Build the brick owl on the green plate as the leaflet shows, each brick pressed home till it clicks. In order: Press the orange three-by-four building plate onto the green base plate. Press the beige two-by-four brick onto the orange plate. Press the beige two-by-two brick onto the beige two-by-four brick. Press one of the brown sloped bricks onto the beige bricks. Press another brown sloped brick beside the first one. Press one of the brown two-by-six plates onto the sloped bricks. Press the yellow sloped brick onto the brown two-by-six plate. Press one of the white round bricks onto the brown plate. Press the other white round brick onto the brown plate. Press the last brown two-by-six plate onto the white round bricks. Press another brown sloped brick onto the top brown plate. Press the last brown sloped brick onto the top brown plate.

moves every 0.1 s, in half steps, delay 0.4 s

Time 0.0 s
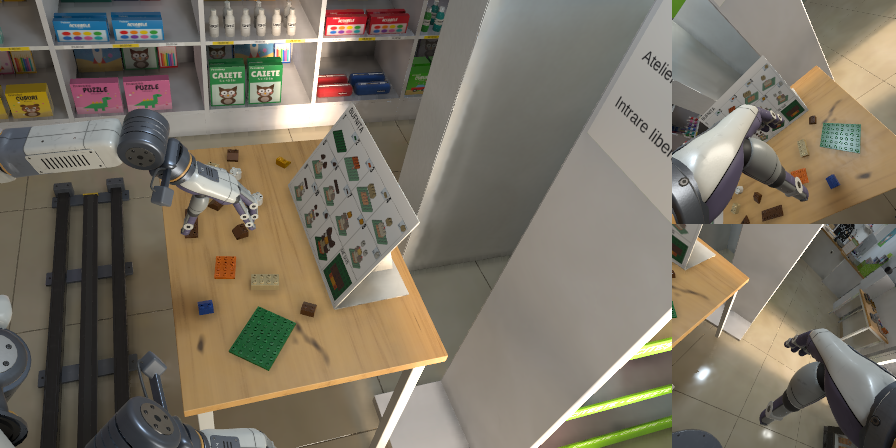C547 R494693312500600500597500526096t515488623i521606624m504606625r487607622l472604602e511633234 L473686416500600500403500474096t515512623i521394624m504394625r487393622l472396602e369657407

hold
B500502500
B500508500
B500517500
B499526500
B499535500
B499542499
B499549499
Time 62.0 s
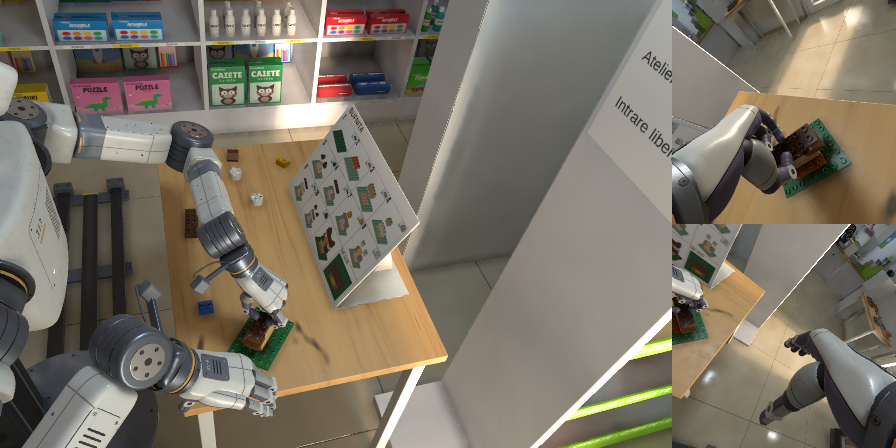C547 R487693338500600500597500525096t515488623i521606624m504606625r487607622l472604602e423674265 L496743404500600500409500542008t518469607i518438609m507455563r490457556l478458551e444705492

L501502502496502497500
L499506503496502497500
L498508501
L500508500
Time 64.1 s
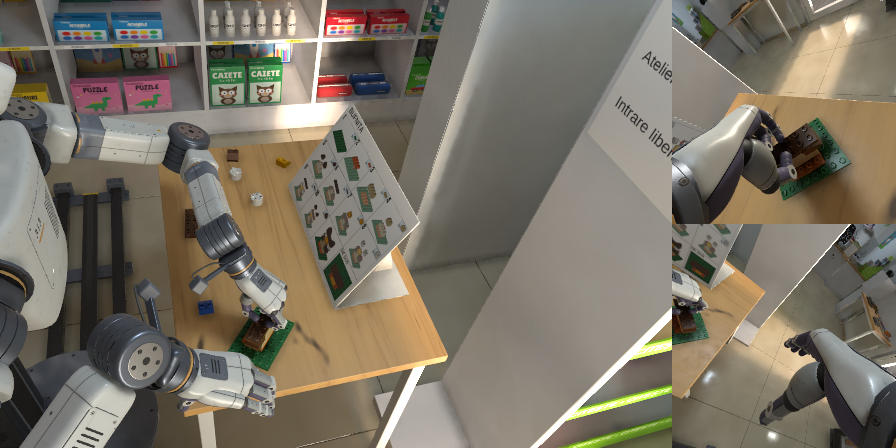C547 R486693338500600500597500525096t515488623i521606624m504606625r487607622l472604602e423674265 L496746404503600497410504543008t518469606i518438608m507455563r490457556l478458551e442708494

L502534499506500512500
L502530499506500508500
L500524500504500503500e502500499
L500518500
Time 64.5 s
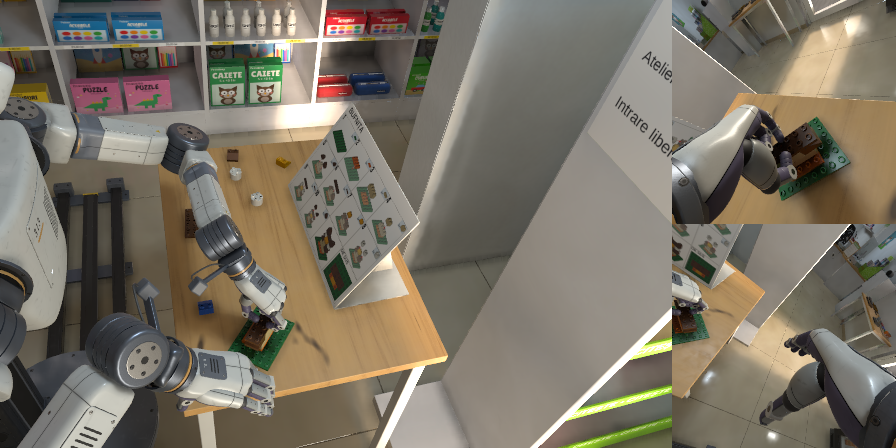C547 R486692338500600500597500525096t515488623i521606624m504606625r487607622l472604602e423674265 L496747405503600497410504543008t518469605i518437607m507455563r490457556l478458551e442709494

L500512500500500500500
L500506500
L500502500501500497500
L500500500
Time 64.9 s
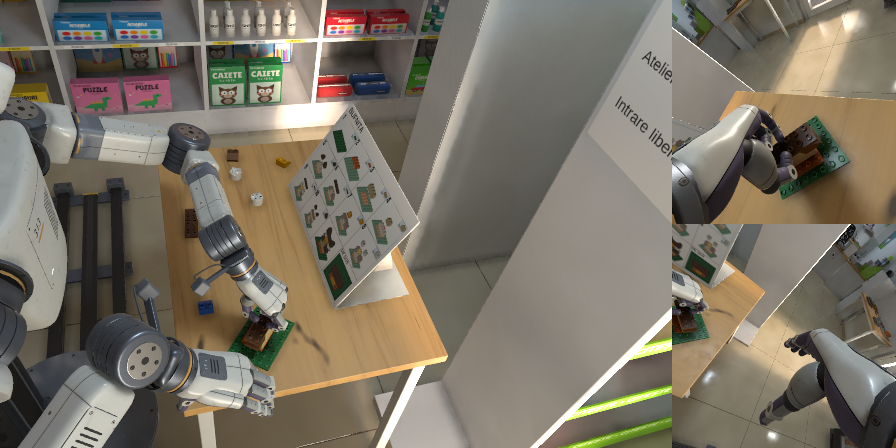C547 R486693338500600500597500525096t515488623i521606624m504606625r487607622l472604602e423675265 L496747405500600498410501543008t518469605i518437607m507455563r490457556l478458551e443707493

hold
L500502500
hold
Lt500493497i501508496
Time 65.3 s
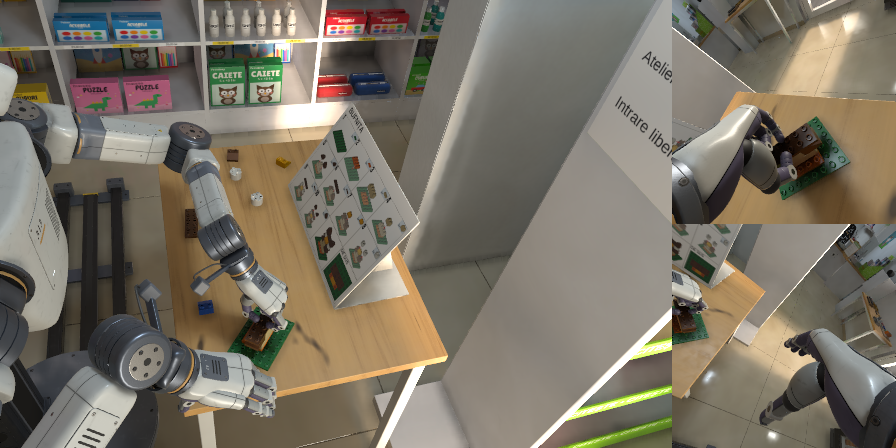C547 R487693338500600500597500525096t515488623i521606624m504606625r487607622l472604602e423675265 L496746405502600498410502543008t518469606i518438608m507455563r490457556l478458551e443707494

L500500500t500498499i500503499
Lt500501500i500499500
L500498500t500504500i500497500
L500494500t499506500i499494500
L501480502t498511500i498487500m500501505r500502504l500501504
L500470509m500502507r500501503l500501503
L501472545i499493499m500501509r500502507l501502506
L501480585500502500500r500501504l500501503
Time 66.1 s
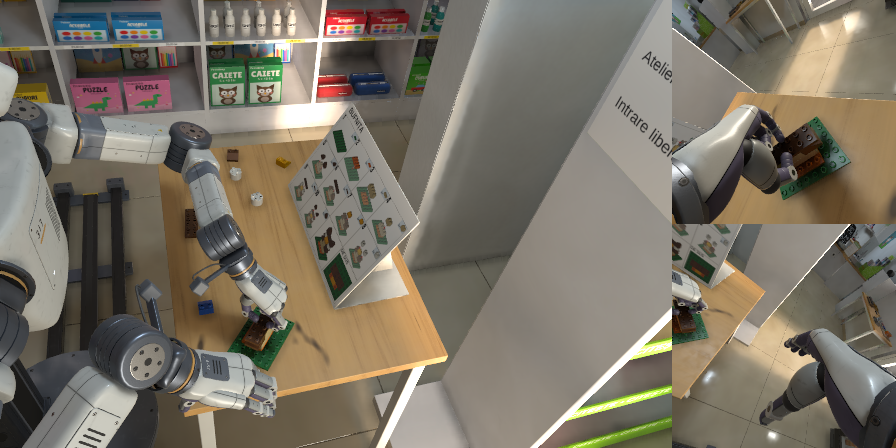C547 R487693338500600500597500525096t515488623i521606624m504606625r487607622l472604602e423675265 L496745405502600498410502543015t517474606i517434608m507455563r490457556l478458551e443707494

L502486621m500499504r500500504l500500503e444476592
L502490634500504500500r500500502l500500502
L502494639501504502500m500500502r500500502
L501496637501504502500r500500502
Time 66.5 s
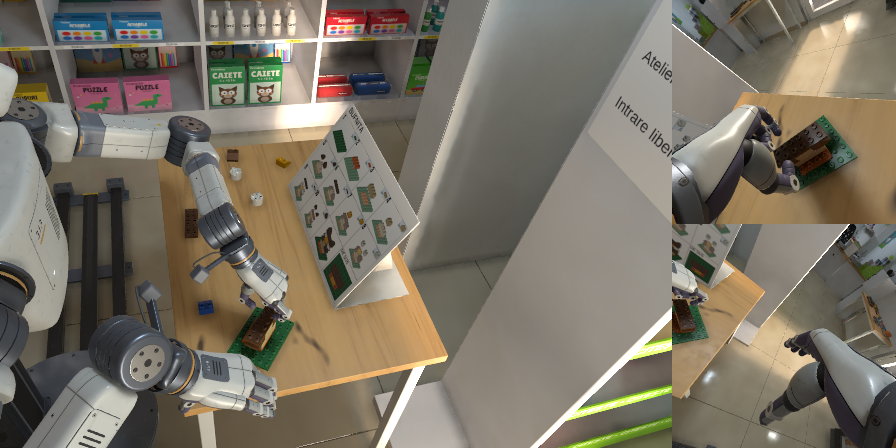C547 R487693338500600500597500525096t515488623i521606624m504606625r487607622l472604602e423675265 L496740416502600498410502544026t516481606i516425607m507457572r490459562l478460557e440704501

L502498639501504502500r500500502l501500501
L502500639500504500500r500501501
L501500637500504500500r500501501e424474553
L501500637e430474543
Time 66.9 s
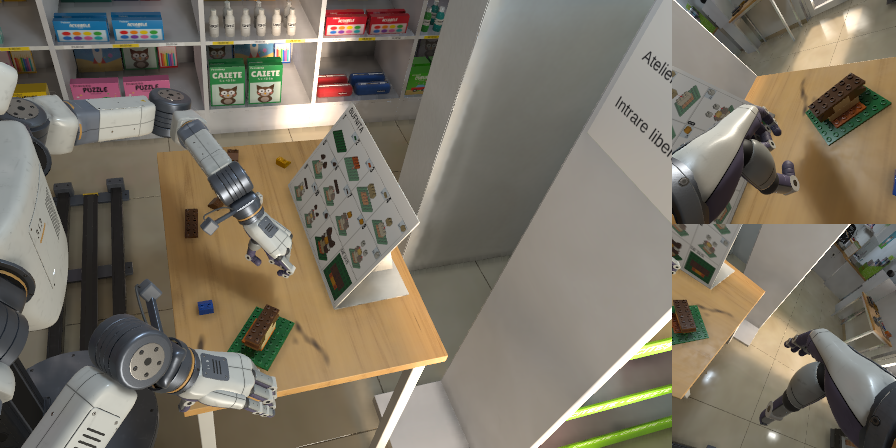C547 R487693338500600500597500525096t515488623i521606624m504606625r487607622l472604602e423674265 L496739445501600499411502546026t516481606i516425607m507457574r490459565l478461558e424699520

L503502636501504502500e439478534
L503504640e444484527
L503504640502504499500e452488520
L501504637502504499500e463490515
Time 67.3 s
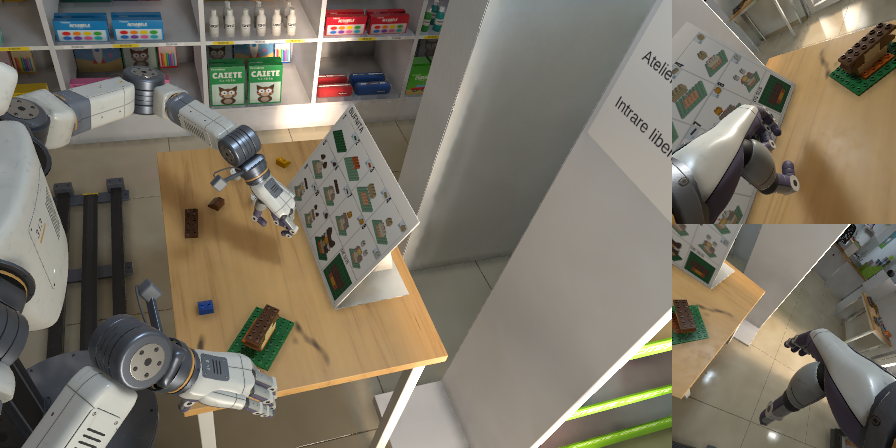C547 R487693338500600500597500525096t515488623i521606624m504606625r487607622l472604602e423674265 L496739470501600499412502548026t516481606i516425607m507457574r490460566l479460559e408694531

L501508637503504501500e473494509
L502510639501504502500e488498504
L501514637501504502500
L503516636502504499500
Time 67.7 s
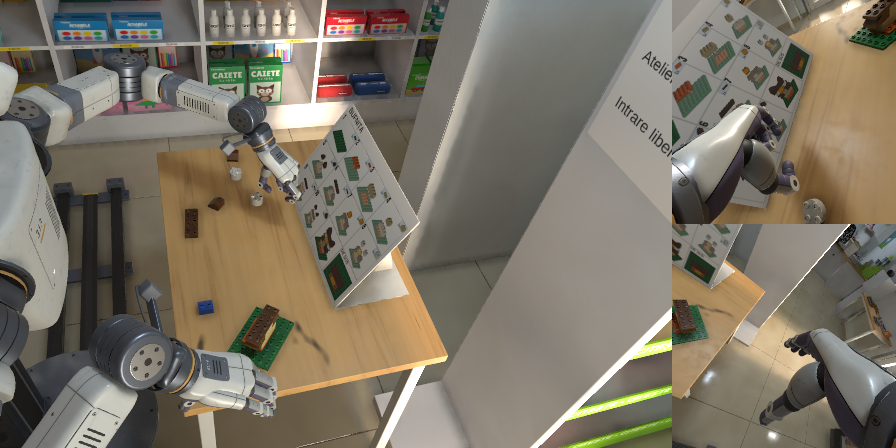C547 R487693338500600500597500525096t515488623i521606624m504606625r487607622l472604602e423674265 L497739500501600499414501551026t516481606i516425607m507457574r490460566l479460559e398691536

L501520623502504499500
L502524612
L502534582503502501500
L502540555503502501500
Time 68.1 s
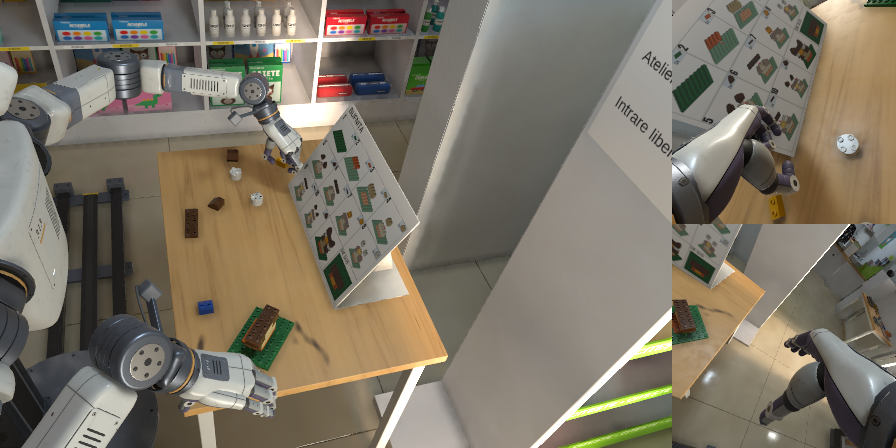C547 R487693338500600500597500525096t515488623i521606624m504606625r487607622l472604602e423674265 L497742532501600499415501553026t516481606i516425607m507457574r490460566l479460559e397692536

L500538530
L500530509
L500516500
hold
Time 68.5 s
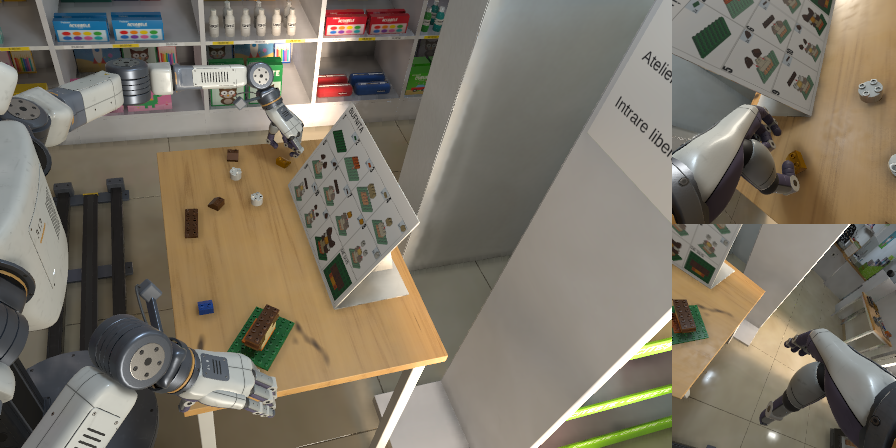C547 R487693338500600500597500525096t515488623i521606624m504606625r487607622l472604602e423674265 L497749548500600499416500554026t516481606i516425607m507457574r490460566l479460559e403695533

hold
L499516498
L500530496
L501532497
